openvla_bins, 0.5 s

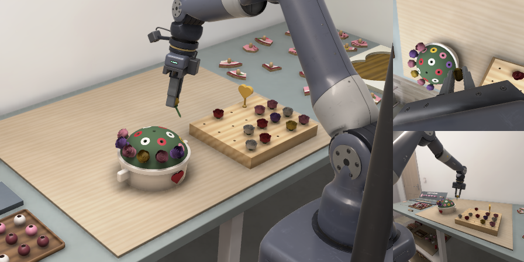R -58 -74 1589, -20 92 33, 25 -27 93, 21. Base. Camera 881, 3 -87 -50

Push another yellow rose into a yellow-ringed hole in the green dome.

49 139 120 110 179 110 37 128 128 128
